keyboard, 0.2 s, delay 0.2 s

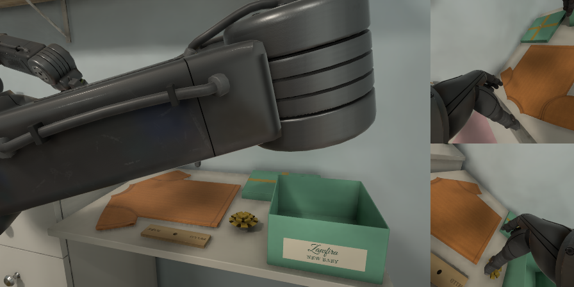R -26 159 569, 0 100 0, 30 0 95, 78, tips 13 -6 104, 18 82 106, 3 87 105, -10 86 102, -24 86 87. L -293 130 685, 0 100 0, -58 0 -81, 78, tips 13 5 105, 18 -85 105, 3 -87 105, -10 -86 102, -24 -86 87. Base. Camera 326, 0 22 97, 100 2 0

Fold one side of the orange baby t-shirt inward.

R> a1 f13 x9 thumb 0 3 0 middle 0 -3 0 ring 0 -3 0 little 0 -3 1 L> d6 f13 s18 q2 x25 thumb 1 -22 1 index 0 10 2 middle 0 4 0 ring 0 2 0 little 0 3 2
